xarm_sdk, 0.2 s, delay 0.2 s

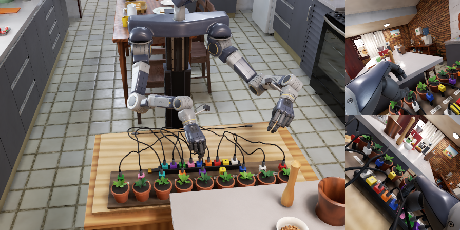R 663 22 117, 22 8 -97, 94 26 23, 0, tips 16 38 124, 23 48 125, 6 54 126, -10 42 57, -22 41 53. L 709 299 268, 34 -49 -80, -87 16 -47, 26, tips 15 -26 124, 24 -67 125, 6 -67 125, -10 -40 66, -22 -39 59. Base. Camera 1816 -194 1125, -82 7 -56, 9 100 -2
right.set_servo_cartesian([662.9, 22.2, 116.9, 166.5, -1.2, 105.5])
right.set_gripper_position(0)
right.move_thumb(16.0, 38.4, 124.3)
right.move_index(23.2, 47.9, 124.9)
right.move_middle(5.9, 54.2, 125.9)
right.move_ring(-9.8, 42.2, 57.4)
right.move_little(-21.8, 41.3, 52.6)
left.set_servo_cartesian([708.5, 299.5, 267.8, -149.6, -22.1, -112.8])
left.set_gripper_position(231)
left.move_thumb(15.0, -26.1, 124.2)
left.move_index(23.7, -67.1, 125.2)
left.move_middle(6.1, -67.2, 125.0)
left.move_ring(-10.0, -40.1, 66.4)
left.move_little(-21.5, -39.2, 59.3)
base.move(0.0, 0.0, 0.0)

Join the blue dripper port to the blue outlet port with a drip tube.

right.set_servo_cartesian([663.5, 20.9, 102.0, 167.0, -1.1, 105.4])
right.move_thumb(16.0, 47.4, 121.3)
right.move_index(22.3, 44.8, 123.4)
right.move_middle(5.9, 47.7, 122.9)
right.move_ring(-9.8, 42.8, 56.8)
right.move_little(-21.8, 41.3, 51.6)
left.set_servo_cartesian([709.4, 299.3, 267.3, -149.6, -22.1, -112.8])
left.move_thumb(15.2, -26.0, 124.2)
left.move_index(23.7, -66.9, 125.2)
left.move_middle(6.1, -67.1, 125.0)
left.move_ring(-10.7, -40.0, 65.9)
left.move_little(-20.9, -39.5, 58.5)
base.move(0.0, 0.1, 0.0)
